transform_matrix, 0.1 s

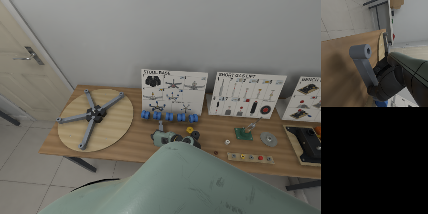R 239 -380 825, 36 -56 -74, 84 54 0, 20, tips 20 35 148, 31 74 150, 9 74 150, -14 50 68. Base. Head -61 54. Camera 65 -63 1625, 29 -51 -81, -87 -49 0
matrix: -0.403 0.842 0.358 0.239 0.626 0.539 -0.564 -0.380 -0.668 -0.003 -0.744 0.825; gripper: 0.020; thumb: 0.020 0.035 0.148; index: 0.031 0.074 0.150; middle: 0.009 0.074 0.150; ring: -0.014 0.050 0.068
base: 0.000 0.000 0.000
head: -1.059 0.949

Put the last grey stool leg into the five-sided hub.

matrix: -0.477 0.764 0.434 0.278 0.571 0.645 -0.508 -0.359 -0.668 0.005 -0.744 0.833; gripper: 0.005; thumb: 0.023 0.065 0.137; index: 0.028 0.057 0.144; middle: 0.008 0.060 0.144; ring: -0.014 0.051 0.068
base: 0.000 0.000 0.001
